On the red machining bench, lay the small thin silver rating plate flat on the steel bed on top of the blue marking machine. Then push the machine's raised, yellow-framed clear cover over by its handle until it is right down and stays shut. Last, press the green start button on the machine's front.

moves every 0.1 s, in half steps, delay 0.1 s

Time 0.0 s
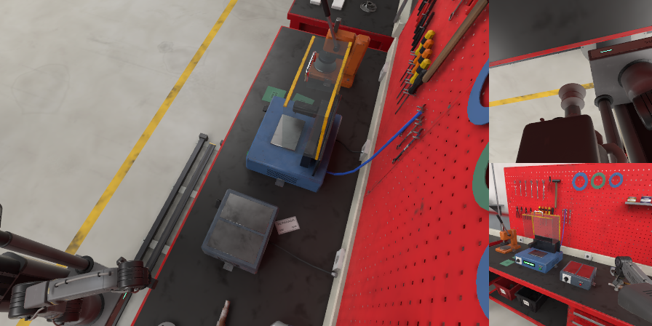C562 R414777280500600500463500407040e331749265

hold
R500498500
R500492500e500492500
R500482500e500480500
R500474500e500470500
R500466500e500464500
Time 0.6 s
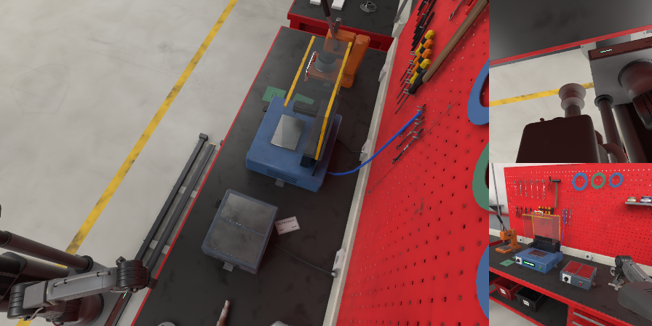C562 R414774280500600500463500407040e331745265

R500458500e500460500
R500452500e503460500
R500450500e503460500
R500454500e501460501
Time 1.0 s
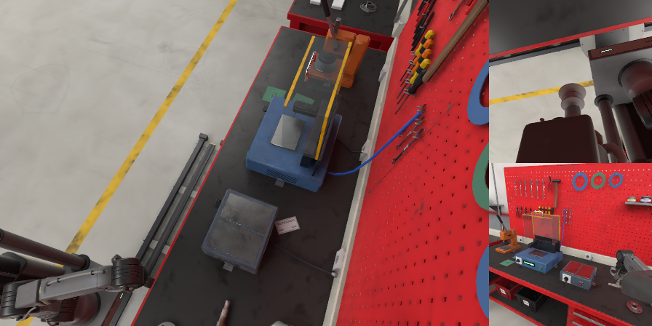C562 R414766281500600500463500407040e331738265

R500458500e500460500
R500460500e500460500
R500462500e500460500
R500462500e500460500
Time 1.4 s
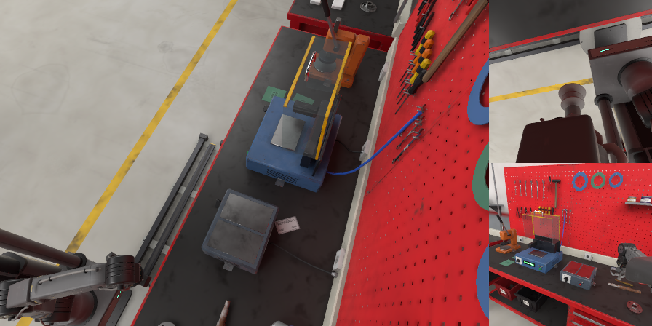C562 R414756280500600500463500407040e331729265

R500462500e500460500
R500460500e500460500
R500460500e500460500
R500462500e500460500
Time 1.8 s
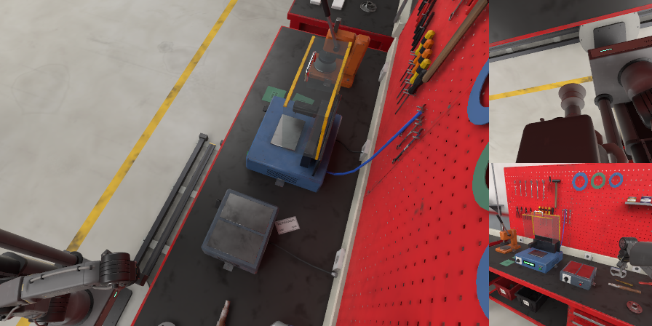C562 R414746281500600500463500407040e331718265

R500460500e500460500
R500460500e500460500
R500458500e500460500
R500460500e500460500
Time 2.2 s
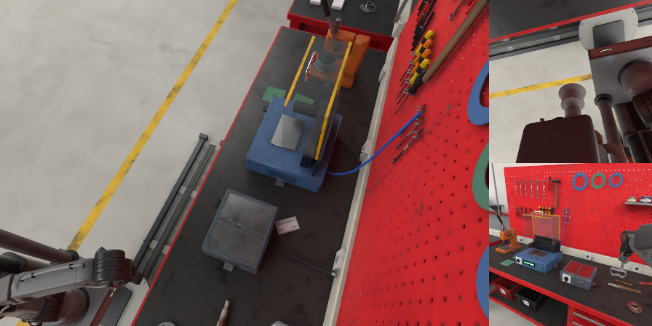C562 R414738281500600500463500407040e331712265

R500460500e500460500
R500460500e500460500
R500460500e500460500
R500460500e500460500
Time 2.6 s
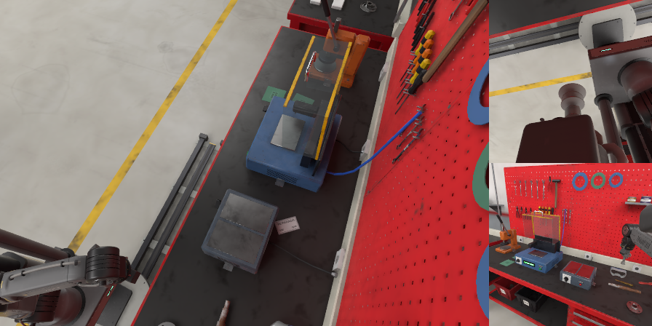C562 R414729281500600500463500407040e331703265

R500462500e500460500
R500462500e500460500
R500460500e500460500
R500462500e500460500
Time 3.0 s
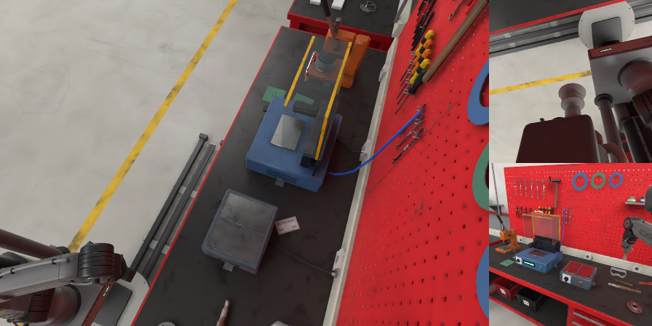C562 R414720281500600500463500407040e331694265

R500462500e500460500
R500464500e497460500
R500470500e497460500
R500480500e497468500
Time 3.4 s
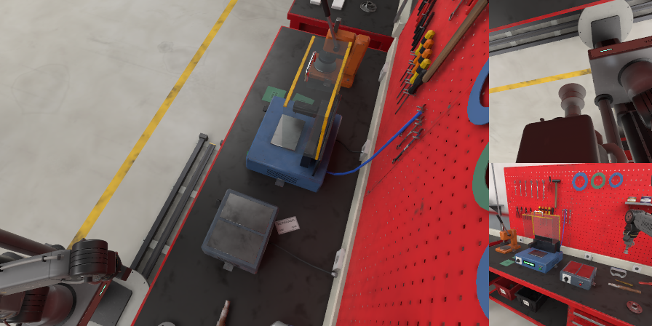C562 R414711281500600500463500407040e331683265

R500490500e499484499
R500496500
hold
hold
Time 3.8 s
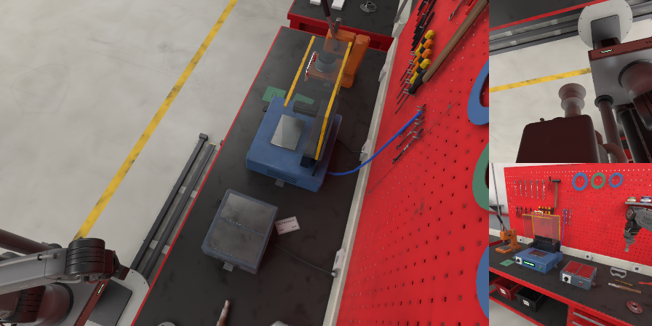C562 R414709280500600500463500407040e331681265

hold
B500501500
B500505500
B500511500
B500518500
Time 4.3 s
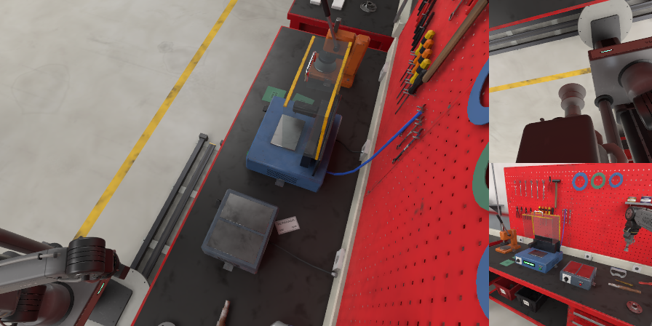C562 R415709282500600500463500407040e331681266

B500524500
B500530500
B500535500
B500540500
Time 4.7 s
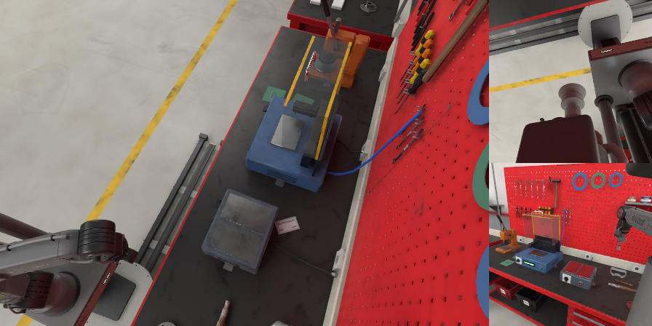C562 R420709294500600500463500407040e336681279

B501545500
B501550500
B500555500
B500558500
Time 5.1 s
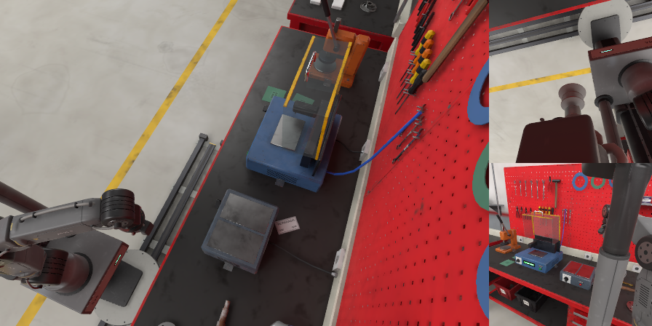C562 R428709314500600500463500407040e344681299

B500562500
B500565500
B501567500
B501569500
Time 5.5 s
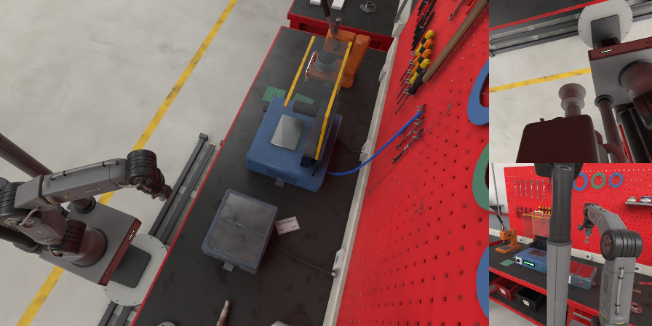C562 R438709341500600500463500407040e355681326

B500570500
B500571500
B500572500
B500573500
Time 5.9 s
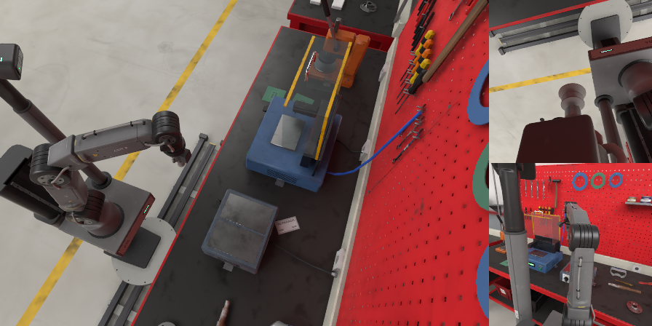C562 R450709370500600500463500407040e367681355

B501572500
B501570500
B500568500
B500566500
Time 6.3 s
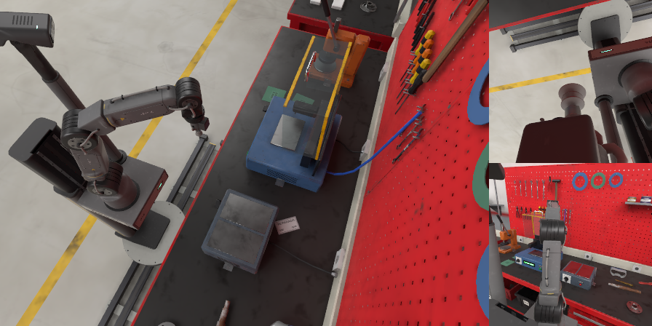C562 R461709396500600500463500407040e376681377

B500563500
B500560500
B500557500
B500553500
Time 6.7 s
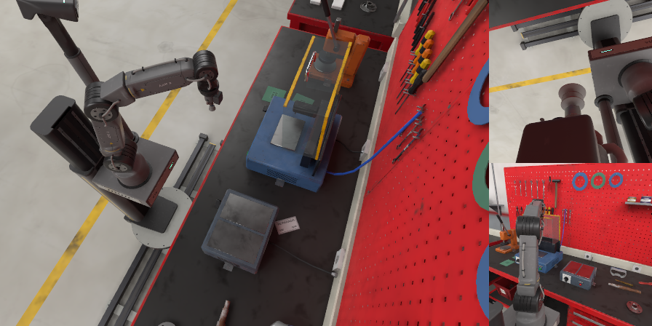C562 R472709424500600500463500407040e388681409

B501548500
B501542500
B500538500
B500533500
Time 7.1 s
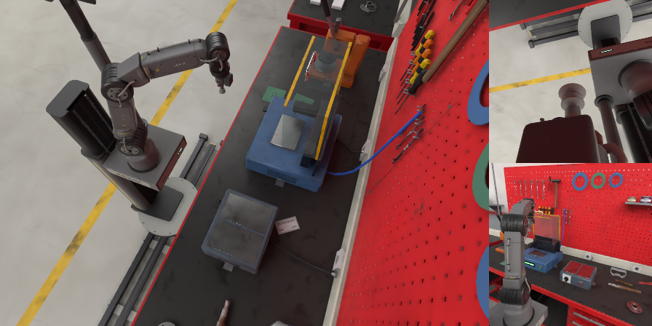C562 R479709442500600500463500407040e396681427

B500527500
B500520500
B500514500
B500509500
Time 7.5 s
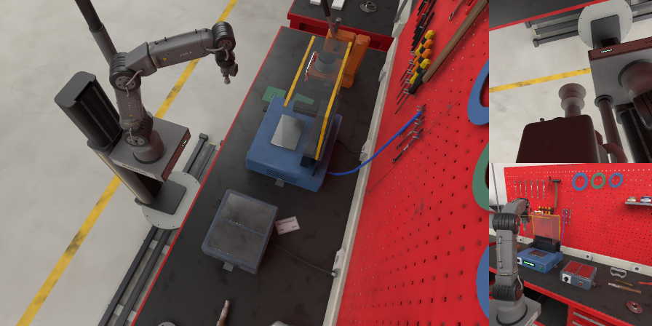C562 R482709451500600500463500407040e399681435

hold
hold
hold
hold
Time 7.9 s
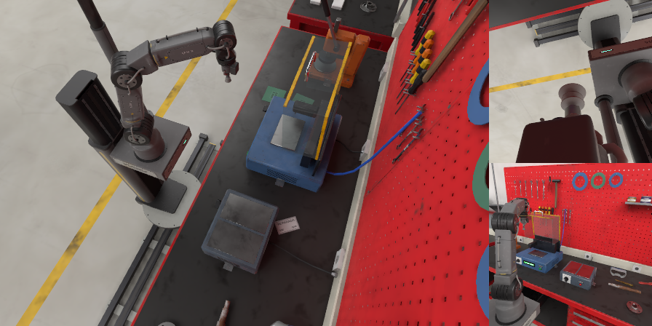C562 R483709452500600500463500407040e399681437

hold
hold
R511510480499500499500
R521522457494500497500
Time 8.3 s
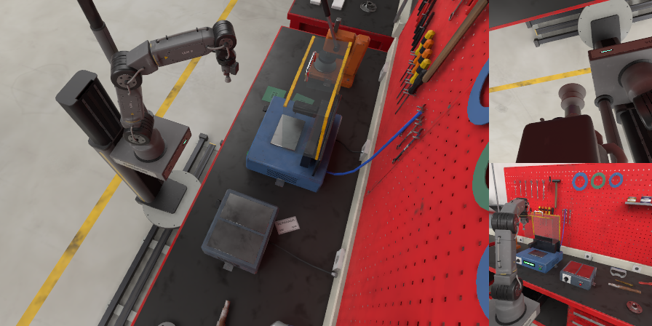C562 R483709452500600500463500407040e399681437

R531534434491498498500
R538540421490498496500
R543544415488498495500
R545546410488498495500
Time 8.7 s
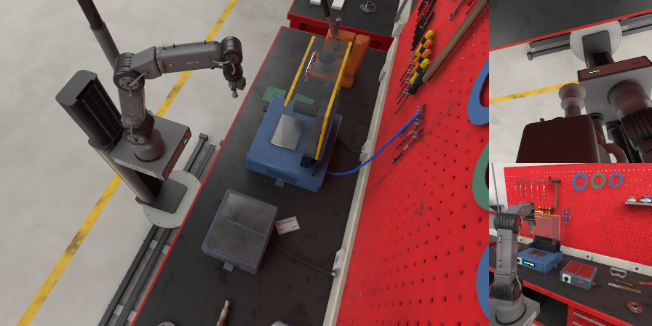C562 R492718434503600492464494407040e404682434

R545546410488498495500
R545544410488498495500
R543544412488498495500
R543546412487498496500
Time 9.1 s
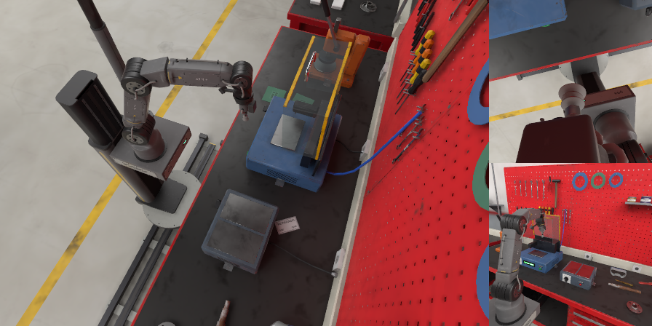C562 R502728414507598484466487407040e412684431

R543546412487498496500
R543546412488500495500
R543544412488498495500
R545544410488498495500
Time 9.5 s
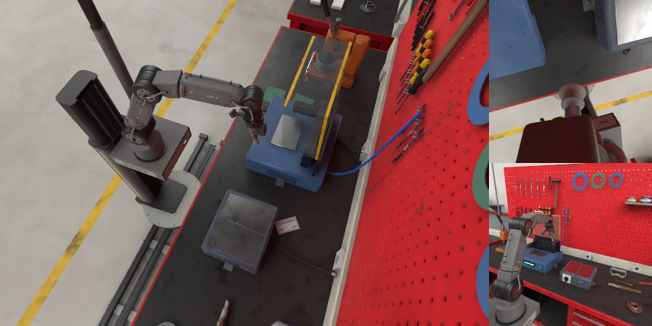C562 R510737397509597477466481408040e419688427

R545546410487498493500
R543546412487498493500
R543546412488498495500
R546548412488498495500
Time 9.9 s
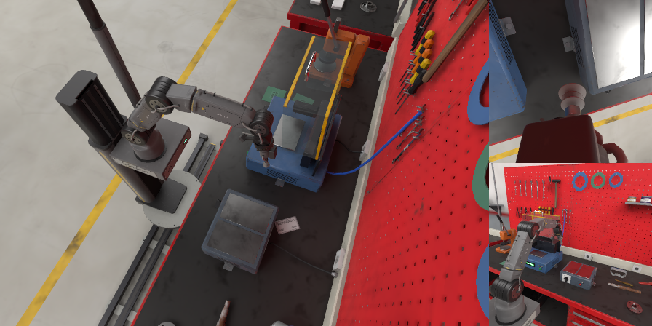C562 R520747377513594468467474409040e429695421

R546554417487498493500
R545562427487498493500
R544574440487498493500
R544586456487498493500
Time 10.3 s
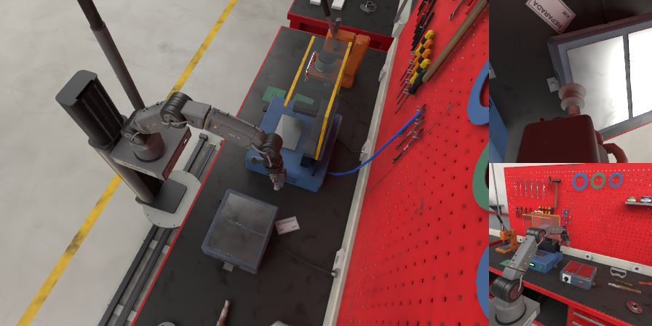C562 R530760360517590460467467412040e440706414

R540596474486498495500
R538600491487498493500
R537604501488498495500
R534604504488498495500
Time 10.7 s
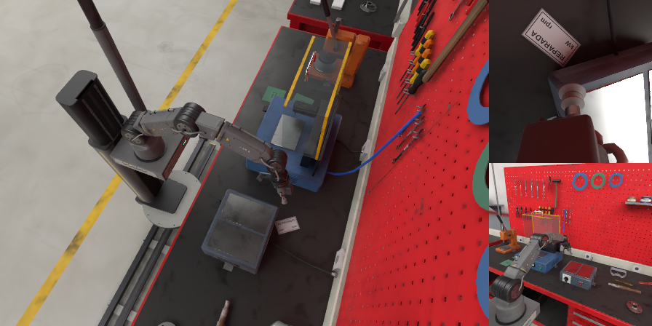C562 R540784355521585451467459415040e451720412

R533604506488498495500
R530598506488498495500
R526580505491498495500
R519560504493498496500
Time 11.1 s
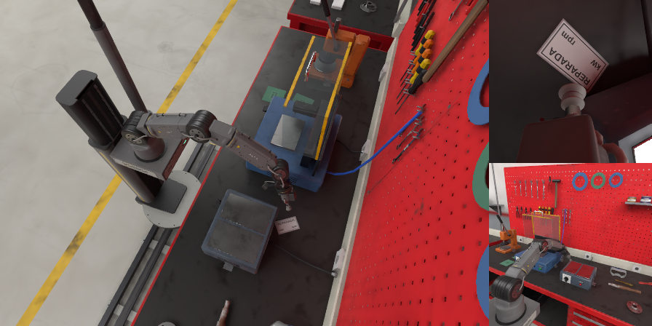C562 R546804356524580446467454417040e458731414

R510532501
hold
hold
hold
hold
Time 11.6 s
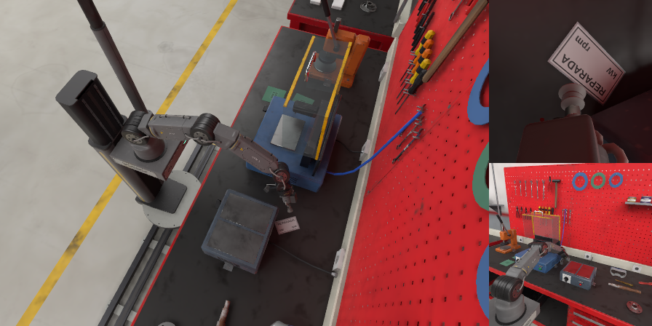C562 R547810356526579444466453418040e460738415

R508522483497500500500
R516542465494500497500
R517548461
R513538468
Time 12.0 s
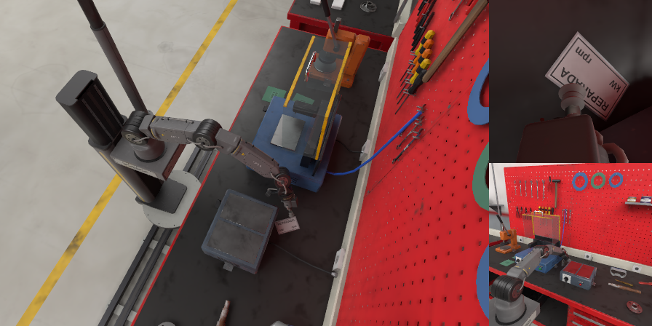C562 R550817350526577442466451420040e462748412

R509528478499500499500
R508522486
R507510501504498498500
R506506511510498498500
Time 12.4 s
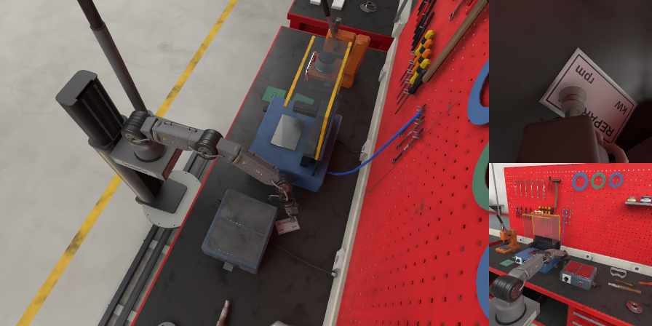C562 R552821347527577443466452419040e462756408

R508506524517496496500
R511506535524494495500
R513506542527494495500
R510508545528494496500
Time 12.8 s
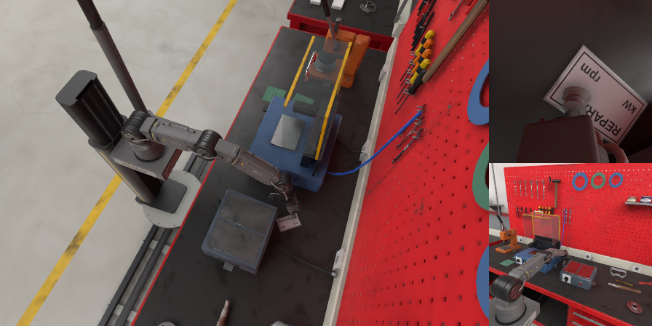C562 R554821354532584456467466412040e461754406

R507506545527494498500
R502506540524496500500
R497506530519498504500
R497506521513498504500
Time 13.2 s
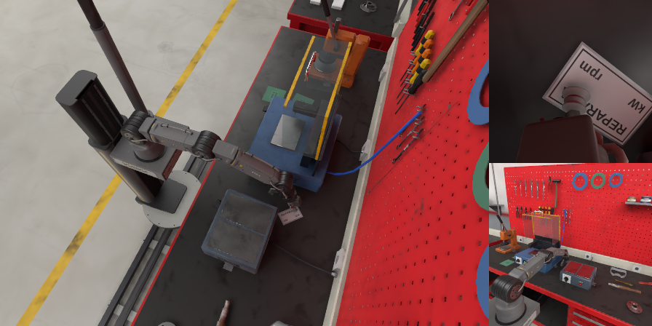C562 R555822362533590472470482406040e460752404

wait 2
R500504503
hold
R499504504503500500500
R502504513506500500500
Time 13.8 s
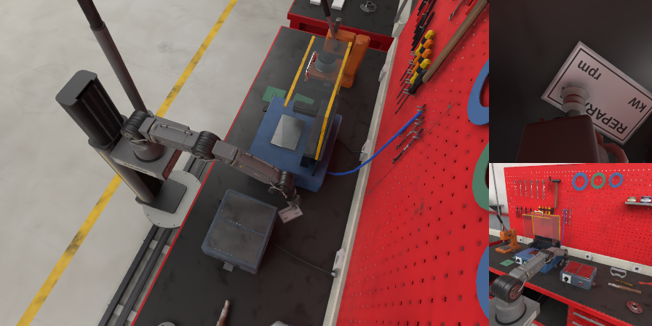C562 R555822363532591475471484406040e460752404

R502502524510498501500
R497504538516496504500
R491504546522498509500
R476506546521498519500
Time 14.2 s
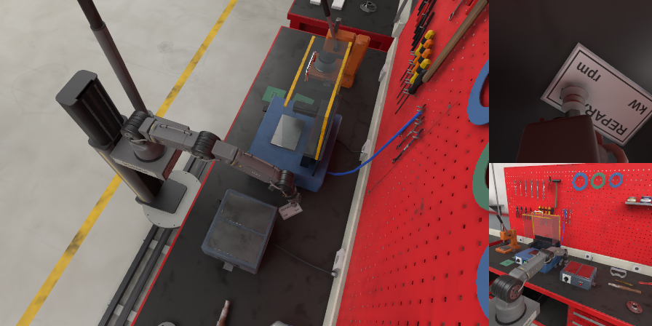C562 R555822368532593482472491404040e460750404

R463508543518498525500
R456504536512500528500
R453504527510500531500
R460504520508500527500
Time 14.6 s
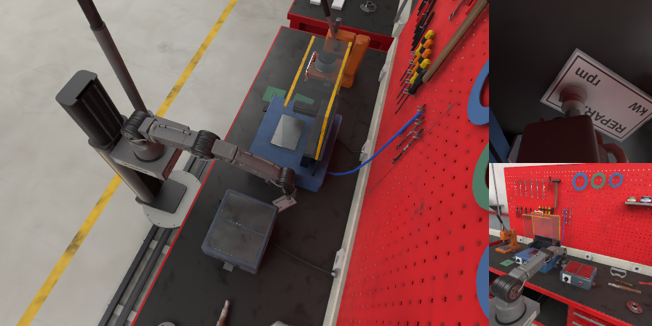C562 R546822377513599495473499404040e460749405

R468504514509500519460
R479502511505500513500
R489502506502500507500
R494502503
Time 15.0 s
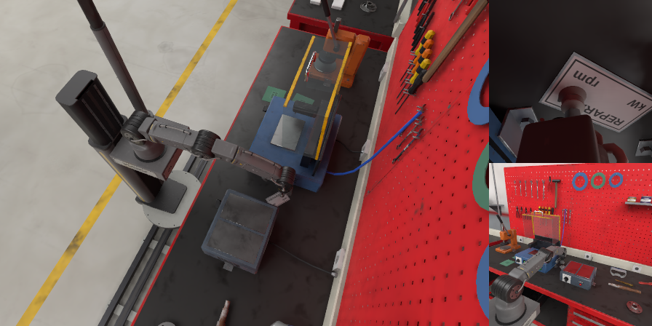C562 R541822379501600499473500404040e460749405

R497502500501500501500
hold
hold
hold
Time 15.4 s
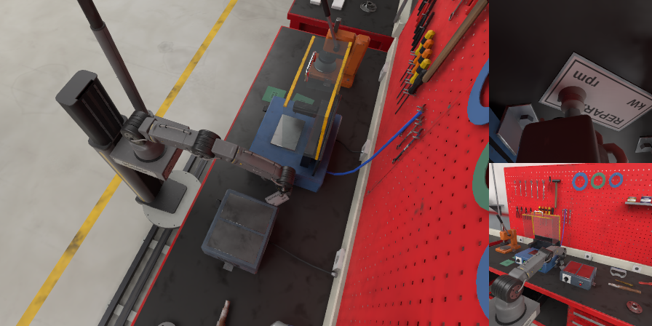C562 R540822380500600500473500404000e460749405

hold
R497478506
R492452512
R474428519
R456420524500496500500
